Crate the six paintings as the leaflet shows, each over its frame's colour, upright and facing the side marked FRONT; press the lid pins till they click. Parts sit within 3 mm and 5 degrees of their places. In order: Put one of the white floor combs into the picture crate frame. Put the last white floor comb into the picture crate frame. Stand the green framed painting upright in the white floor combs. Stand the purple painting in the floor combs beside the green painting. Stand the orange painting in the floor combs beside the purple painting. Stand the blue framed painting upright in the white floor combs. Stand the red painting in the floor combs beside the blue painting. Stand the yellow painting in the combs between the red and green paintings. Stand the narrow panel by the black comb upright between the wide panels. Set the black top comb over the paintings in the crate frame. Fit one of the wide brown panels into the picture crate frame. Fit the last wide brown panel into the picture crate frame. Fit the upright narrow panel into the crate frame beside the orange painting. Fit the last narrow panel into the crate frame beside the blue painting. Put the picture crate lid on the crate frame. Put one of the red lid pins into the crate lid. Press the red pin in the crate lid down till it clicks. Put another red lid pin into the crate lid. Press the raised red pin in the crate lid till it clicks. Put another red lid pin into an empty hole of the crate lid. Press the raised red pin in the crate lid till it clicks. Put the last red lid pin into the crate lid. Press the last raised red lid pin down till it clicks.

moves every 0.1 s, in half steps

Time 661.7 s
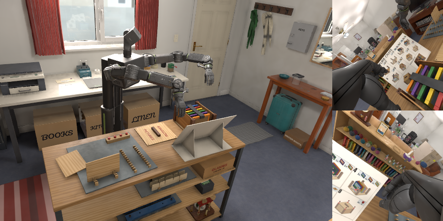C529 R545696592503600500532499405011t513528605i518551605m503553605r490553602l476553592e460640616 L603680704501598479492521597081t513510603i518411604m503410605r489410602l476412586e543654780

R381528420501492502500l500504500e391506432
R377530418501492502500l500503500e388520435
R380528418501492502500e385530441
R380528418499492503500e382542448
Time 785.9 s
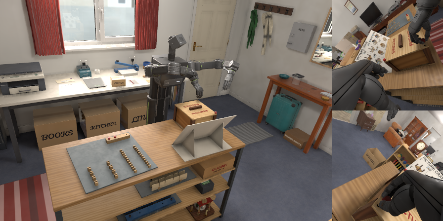C529 R595719721502600498570497429008t513528604i517547605m504552605r490544602l477546592e532651684 L650695729500600500548500588081t513510603i518411604m503410605r489410602l476412586e648674817

R498514497
R497514499
R497514502
R495514503
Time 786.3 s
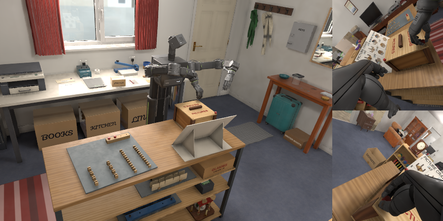C529 R595721721502600498570497429008t513528604i517547605m504552605r490544602l477546592e532652683 L650695729500600500548500588081t513510603i518411604m503410605r489410602l476412586e648674817

R495516503
R497516502
R497516502500498500500
R497516499t499512497i500497499
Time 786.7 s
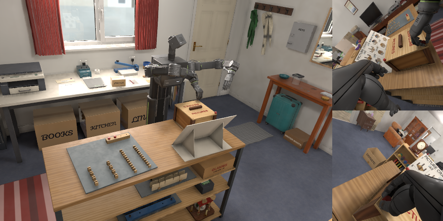C529 R595723721502600498570497429008t513528604i517547605m504552605r490544602l477546592e533653683 L650695729500600500548500588081t513510603i518411604m503410605r489410602l476412586e648674817

Rt499513496i500496499m500492497
Rt499514496
hold
hold
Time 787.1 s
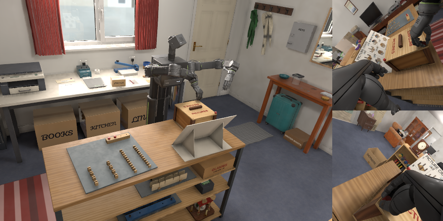C529 R595724721502600498571497430007t513529604i517547605m503552605r490544602l477546592e533654683 L650695729500600500548500588081t513510603i518411604m503410605r489410602l476412586e648674817

R497502499i500496498m501491496
hold
hold
hold
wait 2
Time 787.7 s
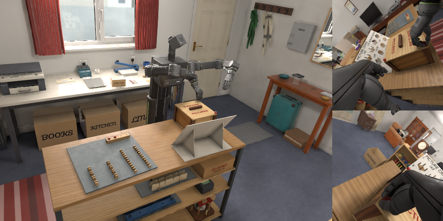C529 R595724721502600498571497429008t513529604i518547605m504552605r490544602l477546592e533654683 L650695729500600500548500588081t513510603i518411604m503410605r489410602l476412586e648674817

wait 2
Rt499509497i500498499m500494498
Rt500503499i500499500m500498499
Rt500499500i500501500m500501500r500501500l500501500
Rt500499500i500501500m500501500r500502500l500502500
Rt500498500i500502500m500502500r500503500l500503500
Rt500498500i500503500m500502500r500503500l500503500
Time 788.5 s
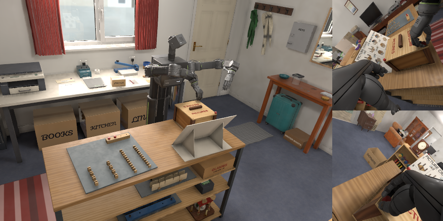C529 R595724721502600498571497429012t513526605i518548605m504554605r490546602l477548592e533654683 L650695729500600500548500588081t513510603i518411604m503410605r489410602l476412586e648674817

Rt500493500i500509500m500506500r500508500l500507500
Rt500493500i500509500r500512500l500512500
R497500502t500495500m500503500r500510500
Rr500507500
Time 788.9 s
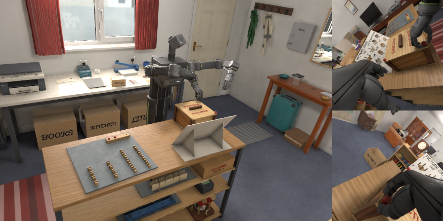C529 R595724721502600498571497430025t513520605i518557605m504559606r490557602l477559592e533654683 L650695729500600500548500588081t513510603i518411604m503410605r489410602l476412586e648674817

R497498502i500502501
R497492502
R496486501i500501500
R498482497503500501500
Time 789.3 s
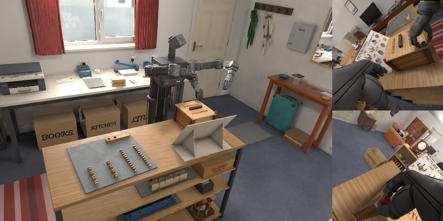C529 R595722721502600498571497430026t513520605i518559605m504559605r490559602l477560592e533653683 L650695729500600500548500588081t513510603i518411604m503410605r489410602l476412586e648674817

R501482490505500504500
R507486478512500511500
R512494471516500518500e481492489
R513500468518500517500e483488492
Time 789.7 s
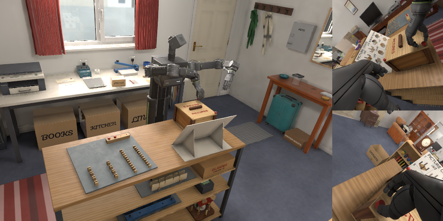C529 R596720718495600504571506430027t513520605i518559605m504559605r490559602l477560592e530653681 L650695729500600500548500588081t513510603i518411604m503410605r489410602l476412586e648674817

R510504472516500513500e489486498
R506508484510500508500
R500512493
R499514498
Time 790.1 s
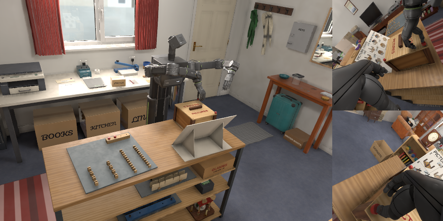C529 R597721716491599510570514430028t513519605i518559605m504559605r490559602l477560592e529651681 L649695729500600500548500588081t513510603i518411604m503410605r489410602l476412586e648674818

R497518499
R499522498t500502500
R499524498t500504500
R499526498t500507499
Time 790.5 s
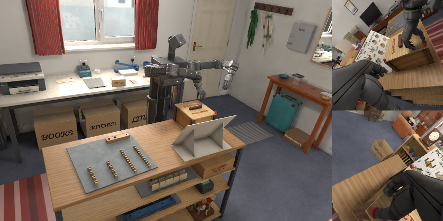C529 R597722715490599511570515430034t511512605i518559605m504559605r490559602l477560592e529652681 L649695729500600500548500588081t513510603i518411604m503410605r489410602l476412586e648674817

R499526498t501511499e505520497
R499530498t502513499e508524497
R499532498t502515499
R499532498t503517498
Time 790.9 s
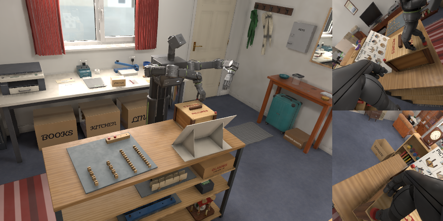C529 R598722715489599512570516431036t510511605i518559605m504559605r490559602l477560592e529654680 L649695729500600500548500588081t513510603i518411604m503410605r489410602l476412586e648674817

Rt504519498
Rt505521497
Rt505523497
Rt506525496
Rt506526496
Rt507527495
R499534496t507529495
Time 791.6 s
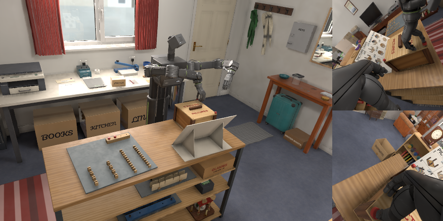C529 R597722716489599513570517431034t510512605i518559605m504559605r490559602l477560592e529655680 L649695730500600500548500588081t513510603i518411604m503410605r489410602l476412586e648674817

R499536496t507530494
Rt508531493
Rt508532493
hold
Rt508532492
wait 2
R501530494t508532491
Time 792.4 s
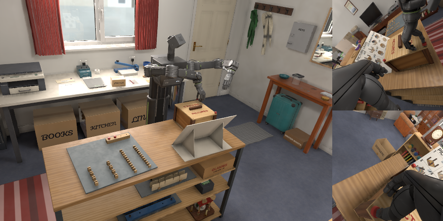C529 R597722716489598513570517431033t511514605i518559605m504559605r490559602l477560592e529655680 L649694730500600499548500588081t513510603i518411604m503410605r489410602l476412586e648674817

R501524494
R501516494492502495500t508532491e505490508
R501508494e503476512
R499494498t504516494e500466514
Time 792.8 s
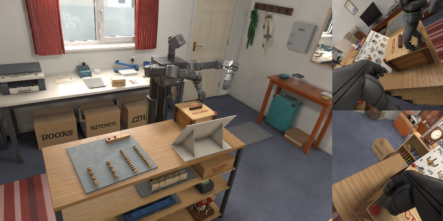C529 R598724715489599512570516430006t518541598i518559605m504559605r490559602l477560592e529655680 L650695729500600500548500588081t513510603i518411604m503410605r489410602l476412586e648674817

R495478503t497488505e495458515
R490474507t495478507e494464513
R492478505t494478507
R495486503
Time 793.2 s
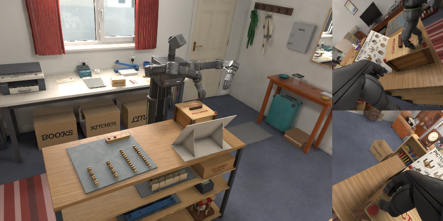C529 R597720715490599510570514430020t514526603i518559605m504559605r490559602l477560592e529649682 L649695729500600500548500588081t513510603i518411604m503410605r489410602l476412586e648674817

hold
hold
hold
hold
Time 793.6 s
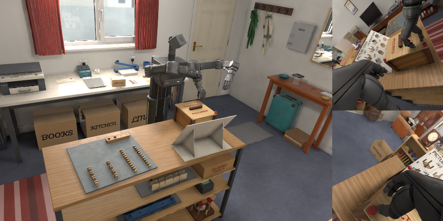C529 R597719715490599510570514430026t513521605i518559605m504559605r490559602l477560592e528648682 L650695729500600500548500588081t513510603i518411604m503410605r489410602l476412586e648674817

hold
R497502499
R499510498
R499520498e506518494
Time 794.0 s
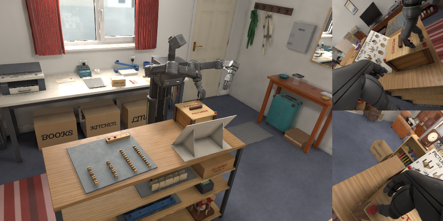C529 R597719715490599510570514430026t513521605i518559605m504559605r490559602l477560592e528649682 L650695729500600500548500588081t513510603i518411604m503410605r489410602l476412586e648674817

R498526501e507524493
R497524502
R496518501
R496512501
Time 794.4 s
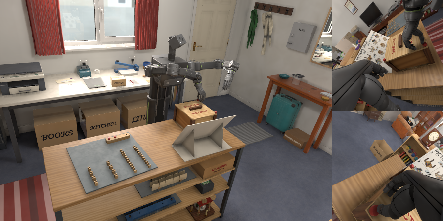C529 R597722715490599510570514430026t513520605i518559605m504559605r490559602l477560592e529652681 L650695729500600500548500588081t513510603i518411604m503410605r489410602l476412586e648674817

hold
Rt500499500
R497510499
hold
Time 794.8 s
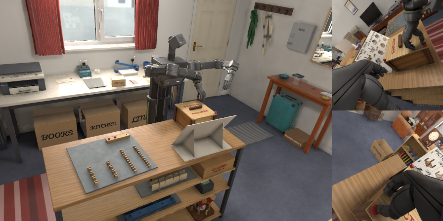C529 R597723715490599510570514430026t513520604i518559605m504559605r490559602l477560592e529652681 L649695729500600500548500588081t513510603i518411604m503410605r489410602l476412586e648674817

R496512501
R495514503e502512496
R495516503e504518495
R496518501
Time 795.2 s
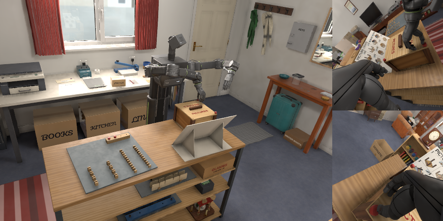C529 R597723715490599510570514430026t513520604i518559605m504559605r490559602l477560592e529653680 L649695729500600500548500588081t513510603i518411604m503410605r489410602l476412586e648674817

R497518499
R497522499
hold
R496522501
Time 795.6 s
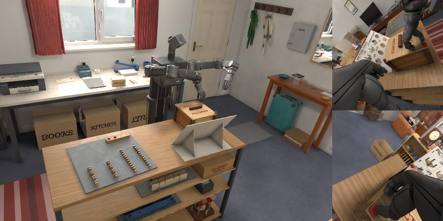C529 R598723715490599511570515430027t513520604i518559605m504559605r490559602l477560592e529655680 L649695729500600500548500588081t513510603i518411604m503410605r489410602l476412586e648674817

hold
hold
R496498501e499470513
R492474495500500500500t500501501e488438522
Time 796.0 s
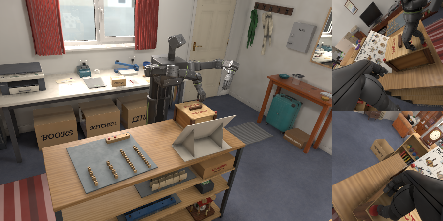C529 R597723715490599511570515430027t513520604i518559605m504559605r490559602l477560592e529654680 L650695729500600500548500588081t513510603i518411604m503410605r489410602l476412586e648674817

R480458484499500498500e469420518
R461446470e446428502
R433458448e420448476
R410474428496502498500
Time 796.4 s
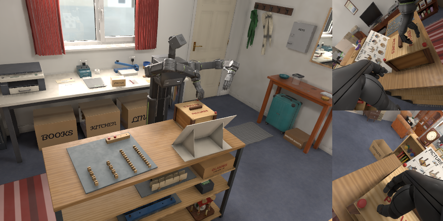C529 R591716710490599511570514430026t513520605i518559605m504559605r490559602l477560592e522644681 L650695729500600500548500588081t513510603i518411604m503410605r489410602l476412586e648674817

R395488413
R387498407t500498500i500502500m500502500r500502500l500503500
R384502406497502499500e356502455
R381502406l500502500e348508465
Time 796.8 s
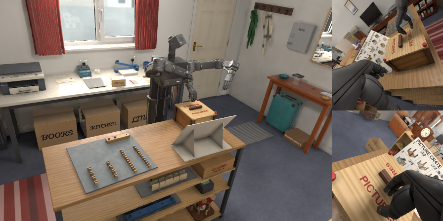C529 R574715695492599509569512429029t513519605i518560605m504561606r490561602l477563592e502642672 L650695729500600500548500588081t513510603i518411604m503410605r489410602l476412586e648674818

R381502408497502499500e343514476
R378502408497502499500e336522487
R378502408497502499500e334530498
R376504409497502499500e333538511
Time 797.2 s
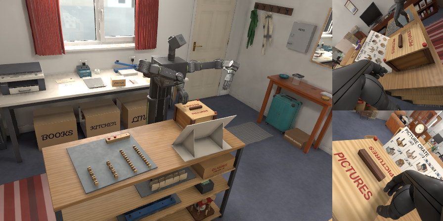C529 R555715680493599508569511428030t513518605i518561605m504561606r490561602l477563592e476646669 L650695729500600500548500588081t513510603i518411604m503410605r489410602l476412586e648674818

R377502411496502498500e336548523
R375504412e340556537
R375504412496502498500e344574547
R374506413497504499500e357586555
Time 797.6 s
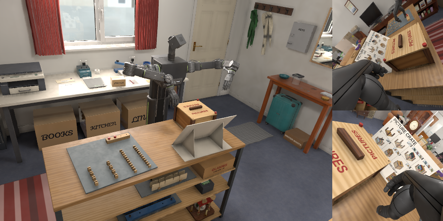C529 R536715666495600507568509428030t513518605i518561605m504561606r490561602l477563592e450655674 L649695729500600500548500588081t513510603i518411604m503410605r489410602l476412586e648674818

R372506414497504499500
R372506414
R372508417497502499500
R372510417497502499500
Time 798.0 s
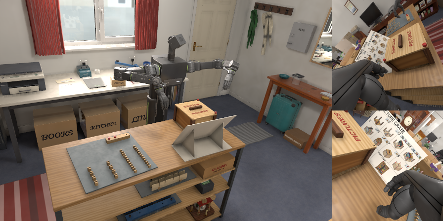C529 R516715652496600506567507426030t513518605i518561605m504561606r490561602l477563592e431669685 L649695729500600500548500588081t513510603i518411604m503410605r489410602l476412586e648674817

R370512418494502499500
R368514419
R368516422497504499500
R369518423497504499500
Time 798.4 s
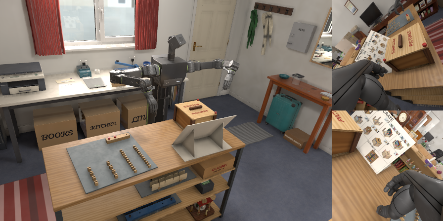C529 R496717639497600505567505426030t513518605i518561605m504561606r490561602l477563592e421680696 L649695729500600500548500588081t513510603i518411604m503410605r489410602l476412586e648674817

R370520425e479538540
R370522425496502501500e485534531
R369526428494502499500
R369530428
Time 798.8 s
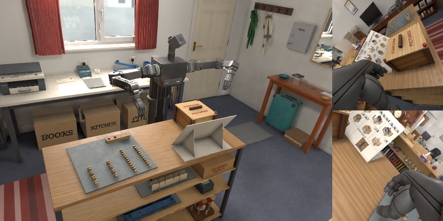C529 R475721627498600503566503425030t513518605i518561605m504561606r490561602l477563592e418686702 L649695729500600500548500588081t513510603i518411604m503410605r489410602l476412586e648674817

R369534430497504499500
R369536430497504499500
R371542434
R372548436496502501500
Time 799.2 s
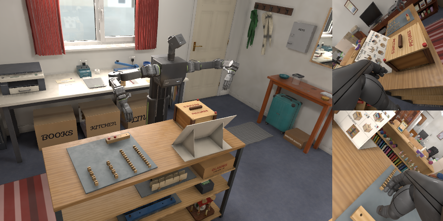C529 R455727616500600502565502424030t513518605i518561605m504561606r490561602l477563592e417686703 L649695729500600500548500588081t513510603i518411604m503410605r489410602l476412586e648674817

R381560442496502501500
R391574447496502501500
R412584457496502501500
R434590469
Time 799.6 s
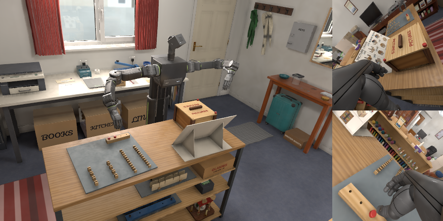C529 R439738608501600501565500424030t513518605i518561605m504561606r490561602l477563592e420683698 L649695729500600500548500588081t513510603i518411604m503410605r489410602l476412586e648674817

R458582480
R478568488
R490544495e514498481
R496524498498502501500e507504493
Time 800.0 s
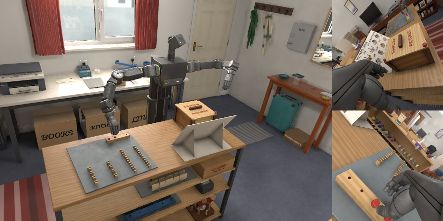C529 R435748606500600500564500423030t513518605i518561605m504561606r490561602l477563592e424680692 L649695729500600500548500588081t513510603i518411604m503410605r489410602l476412586e648674817

R498510501
hold
hold
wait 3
R503502501
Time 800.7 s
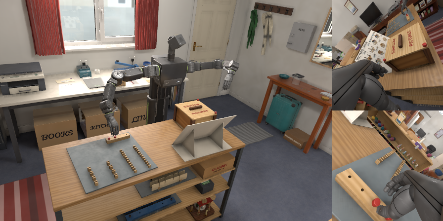C529 R435749606500600500564500423030t513518605i518561605m504561606r490561602l477563592e424681692 L649695729500600500548500588081t513510603i518411604m503410605r489410602l476412586e648675817

hold
R503502501
hold
hold
R501512502
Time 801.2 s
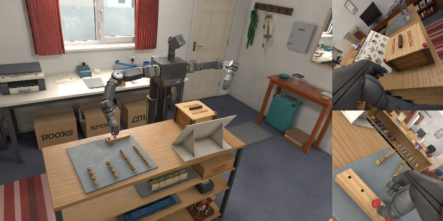C529 R435749606500600500564500423030t513518605i518561605m504561606r490561602l477563592e424681692 L649695729500600500548500588081t513510603i518411604m503410605r489410602l476412586e648675817

R502524503
R501534504
R499540503
R499536503
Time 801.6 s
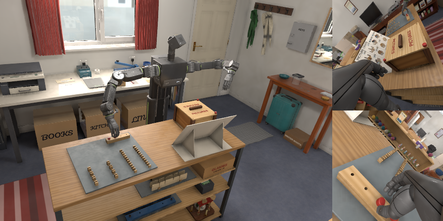C529 R436754607500600500564500423030t513518605i518561605m504561606r490561602l477563592e425681691 L649695729500600500548500588081t513510603i518411604m503410605r489410602l476412586e648675817

R500530500
R500520500
hold
hold
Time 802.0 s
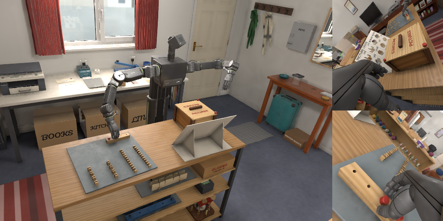C529 R436757607500600500564500423030t513518605i518561605m504561606r490561602l477563592e426681689 L649695729500600500548500588081t513510603i518411604m503410605r489410602l476412586e648675817

Rt500505500i500498501m500497500r500497500l500497500
Rt500507500i500496501m500494500r500495500l500495500
Ri500495500r500495500l500495500e499504503
Rt500506500i500492500m500494500r500495500l500495500
